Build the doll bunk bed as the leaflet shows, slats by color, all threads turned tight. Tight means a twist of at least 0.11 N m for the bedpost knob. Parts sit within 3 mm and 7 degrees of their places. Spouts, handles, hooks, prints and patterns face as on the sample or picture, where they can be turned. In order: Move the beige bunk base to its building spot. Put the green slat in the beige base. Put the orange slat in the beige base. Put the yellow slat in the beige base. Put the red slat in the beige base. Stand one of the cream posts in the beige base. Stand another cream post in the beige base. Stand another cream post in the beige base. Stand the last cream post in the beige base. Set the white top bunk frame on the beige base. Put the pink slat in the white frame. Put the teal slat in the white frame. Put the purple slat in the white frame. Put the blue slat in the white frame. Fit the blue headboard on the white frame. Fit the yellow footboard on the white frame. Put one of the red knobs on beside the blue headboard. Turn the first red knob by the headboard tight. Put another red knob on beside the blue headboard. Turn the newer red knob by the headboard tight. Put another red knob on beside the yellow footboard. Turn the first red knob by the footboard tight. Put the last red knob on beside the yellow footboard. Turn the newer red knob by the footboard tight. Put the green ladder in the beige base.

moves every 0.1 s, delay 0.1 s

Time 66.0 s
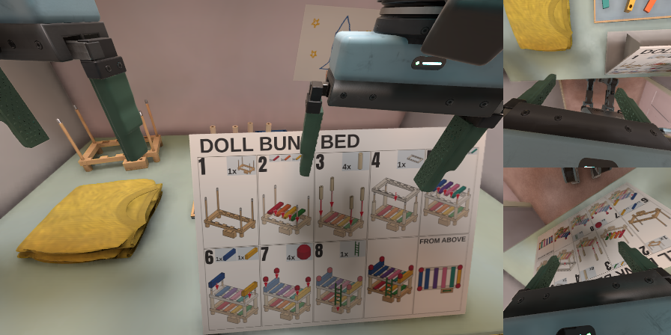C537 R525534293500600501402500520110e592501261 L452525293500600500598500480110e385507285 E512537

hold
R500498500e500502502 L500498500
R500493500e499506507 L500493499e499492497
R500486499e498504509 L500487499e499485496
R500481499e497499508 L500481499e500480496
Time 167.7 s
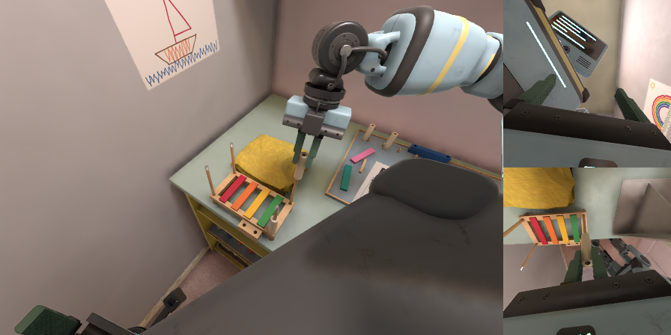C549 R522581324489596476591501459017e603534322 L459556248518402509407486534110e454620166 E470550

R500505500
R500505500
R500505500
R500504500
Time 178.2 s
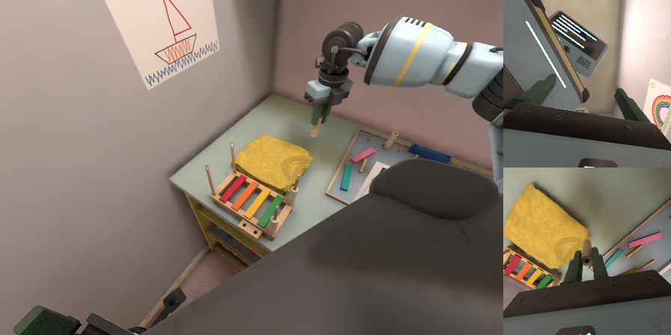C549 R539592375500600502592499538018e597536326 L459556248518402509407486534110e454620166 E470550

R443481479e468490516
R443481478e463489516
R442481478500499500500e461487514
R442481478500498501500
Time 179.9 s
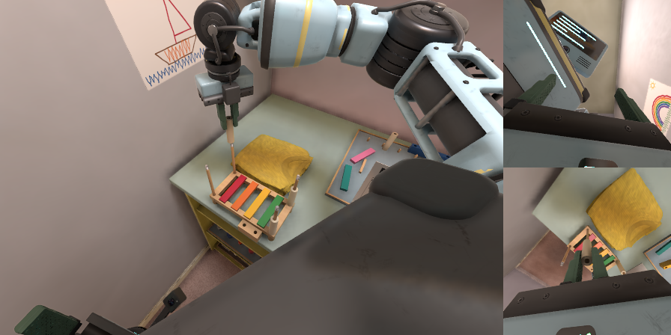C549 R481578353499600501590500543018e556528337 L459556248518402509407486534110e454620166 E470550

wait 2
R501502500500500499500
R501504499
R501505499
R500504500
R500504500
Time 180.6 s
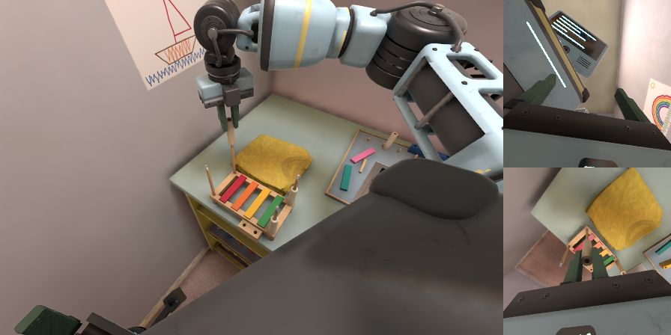C549 R481580353500600501590499543018e556528337 L459556248518402509407486534110e454620166 E470550

R500505500e500499500
R500505500
R500504500
R500504500
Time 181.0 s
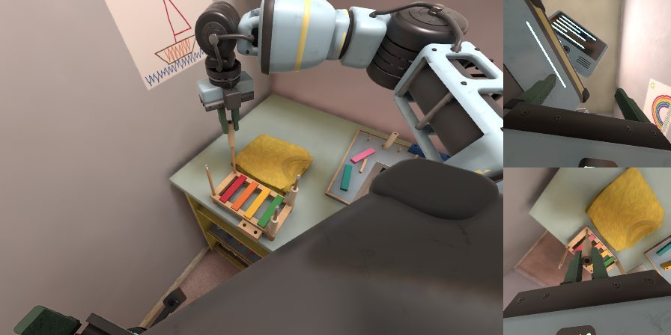C549 R481581352500600501590499543018e556528337 L459556248518402509407486534110e454620166 E470550

R500505500
R500505500
R500504500
hold
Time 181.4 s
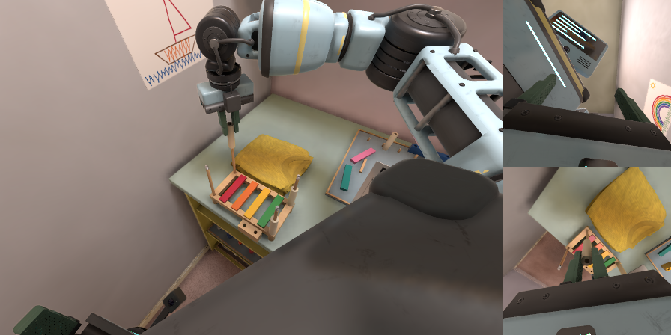C549 R481583353500600502590499543018e556529337 L459556248518402509407486534110e454620166 E470550

R500500501
hold
hold
hold
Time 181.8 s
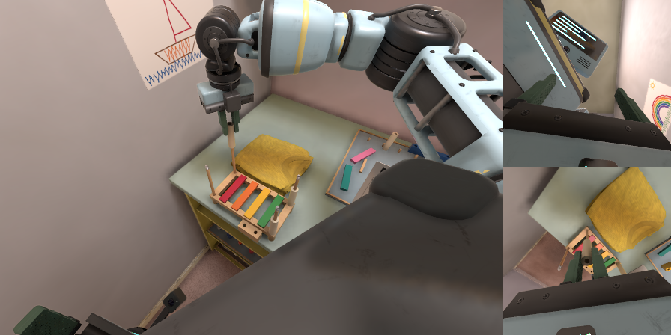C549 R481582353500600501590499543018e556529337 L459556248518402509407486534110e454620166 E470550

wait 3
R500501500
hold
hold
R501500499
hold
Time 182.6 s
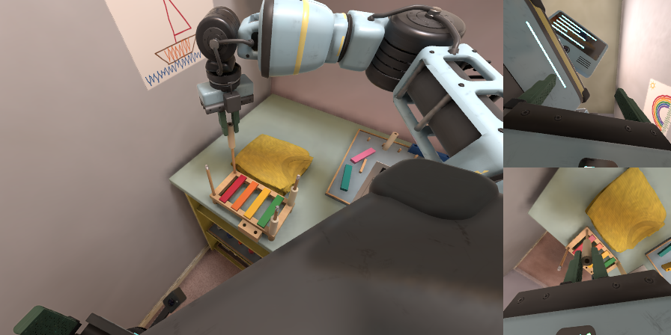C549 R481583353500600501590499543018e556529337 L459556248518402509407486534110e454620166 E470550

R499500500
R499500500499500500500
R501500501
hold
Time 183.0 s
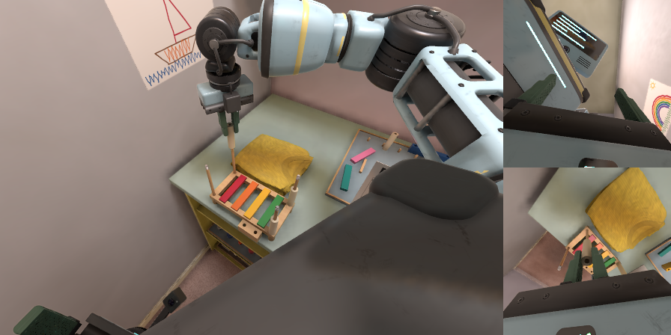C549 R481583352500600501590500543018e556529337 L459556248518402509407486534110e454620166 E470550

R500500500
R500502499
R500503500
R500503500
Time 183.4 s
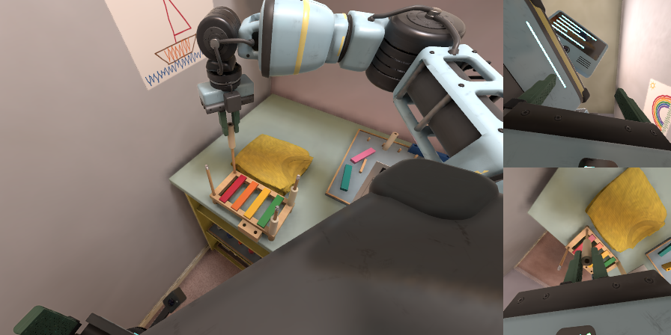C549 R481583352500600501590500543018e556529337 L459556248518402509407486534110e454620166 E470550

hold
hold
R500501500
R500511500
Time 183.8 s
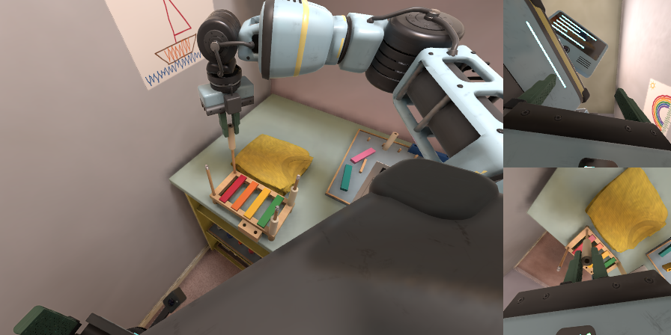C549 R481584353500600501590500543018e556530337 L459556248518402509407486534110e454620166 E470550

R500523500
R500533500
R500538500
R500540500
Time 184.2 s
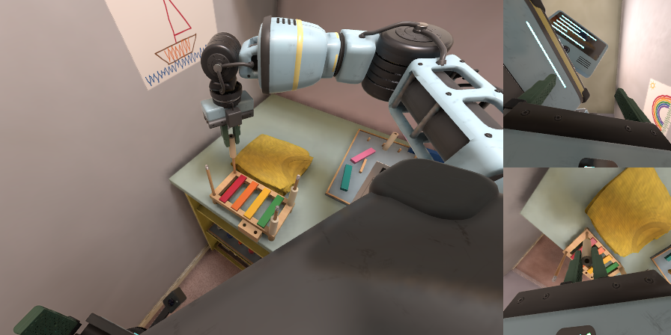C549 R481597352500600500590500543017e556536338 L459556248518402509407486534110e454620166 E470550

R500538500
R500530500
R500521500
R500514500
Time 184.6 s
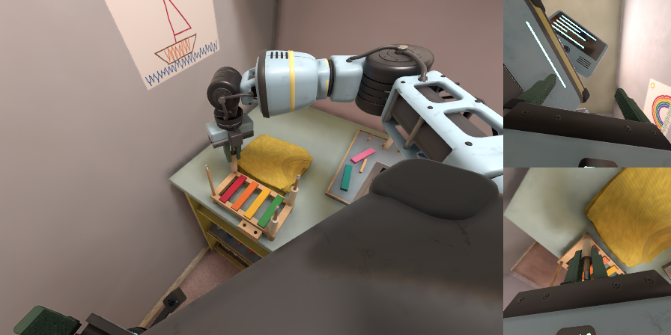C549 R481610353500600501590500543017e555542338 L459556248518402509407486534110e454620166 E470550

R500509500
hold
R500501500
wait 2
R500501500500500500510
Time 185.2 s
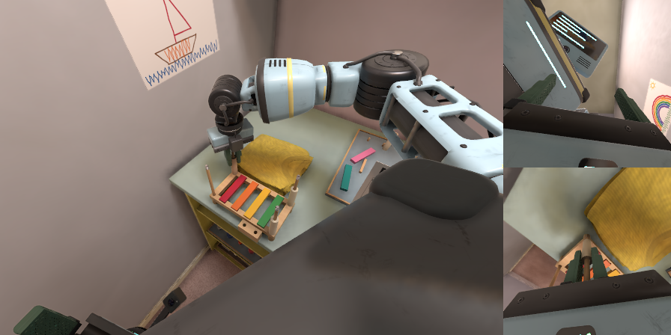C549 R481612353500600501590499543017e555543338 L459556248518402509407486534110e454620166 E470550

hold
hold
hold
hold
hold
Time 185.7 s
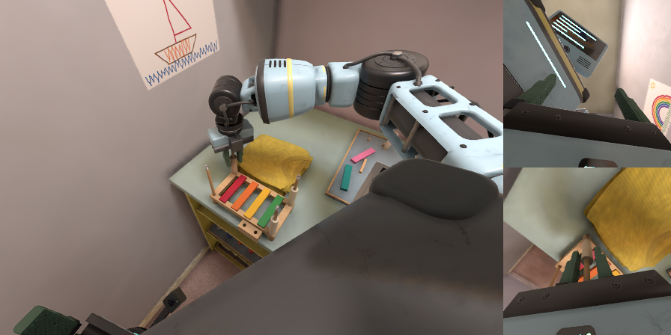C549 R481613353500600501590499543027e555543338 L459556248518402509407486534110e454620166 E470550

hold
R500486500e501490500
R500469500e502482500
R500451500e504475499
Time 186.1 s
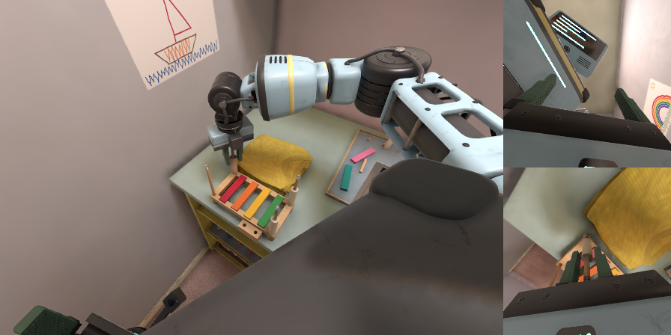C549 R481606353500600501590500544027e556540338 L459556248518402509407486534110e454620166 E470550

R503443501
R515447504500498500500
R530462508500495500507
R547484513500492500500
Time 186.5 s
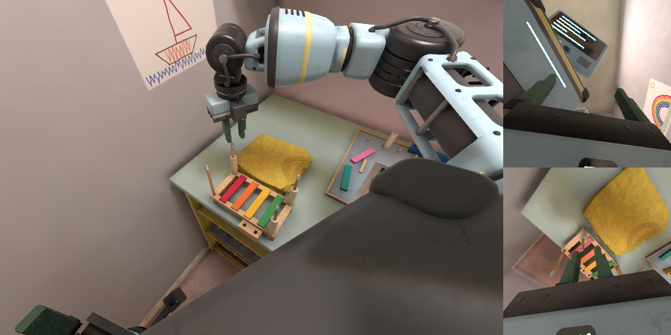C549 R487585354500600501589500546027e563531337 L459556248518402509407486534110e455620166 E470550

R558503516500491500500
R563514518499490499500
R563514518500490499500
R563514517500490500500e547507482
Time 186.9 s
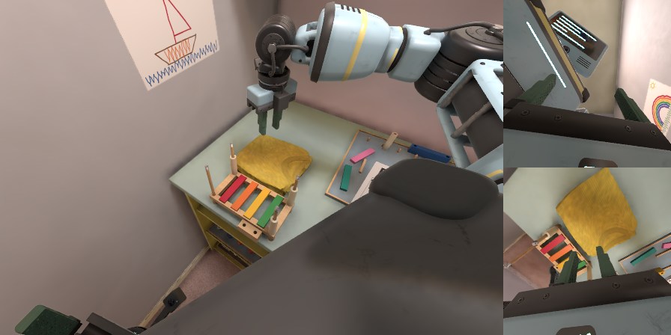C549 R513589362500600501581499559034e584534332 L459556248518402509407486534110e454620166 E470550

R563514517500490500500e545506479
R563513517500490500500e539507479
R563513518500490500500e535506478
R563514518500489500500e530508479
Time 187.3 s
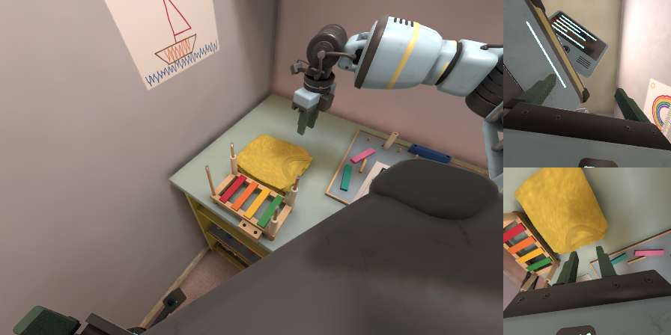C549 R541594369500600501571500570034e602537323 L459556248518402509407486534110e454620166 E470550

R563513517500489499500
R563515517500490499500
R562513518500490500500
R563514518500490500500
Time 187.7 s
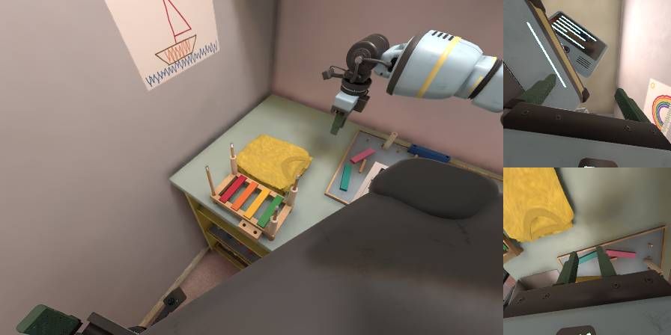C549 R568601377500600500560500580034e612540315 L459556248518402509407486534110e454620166 E470550

R563513518501489500500
R563513517501489500500
R562513517500490500500
R562513517500490499500
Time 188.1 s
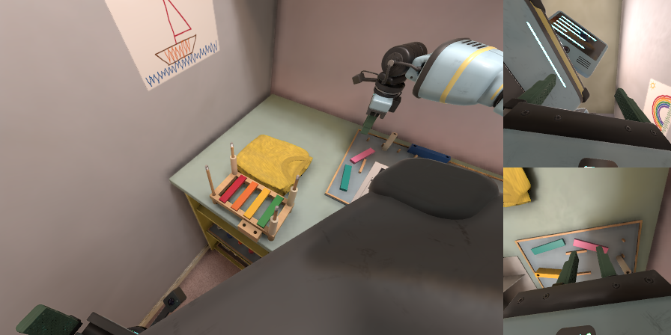C549 R596606384500600500547500588034e616542311 L459556248518402509407486534110e454620166 E470550

R559513517500490499500
R546510513501492500500
R532507510501494500500
R516503505
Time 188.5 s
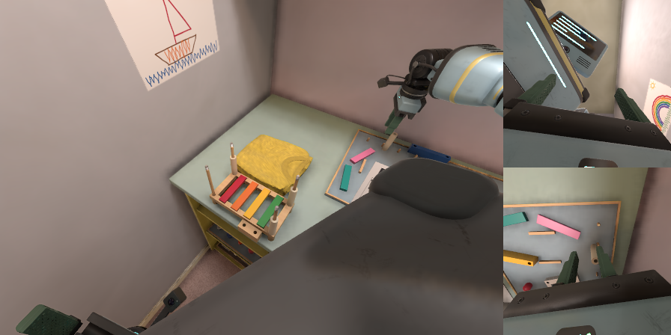C549 R616611390500600500536499593034e613544314 L459556248518402509407486534110e454620166 E470550

R504501502
hold
hold
hold
R507505498
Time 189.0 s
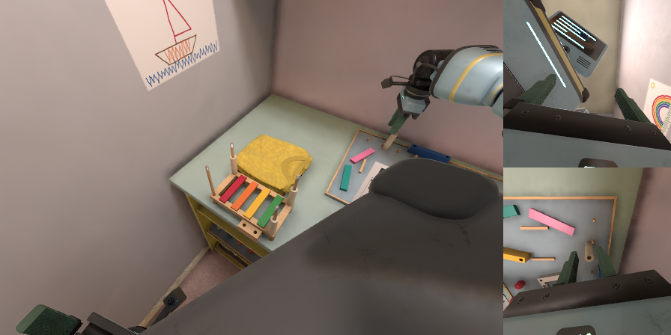C549 R618611390501600501535499594034e613544314 L459556248518402509407486534110e454620166 E470550

R513510495
R513515495
R507517497
R502517499
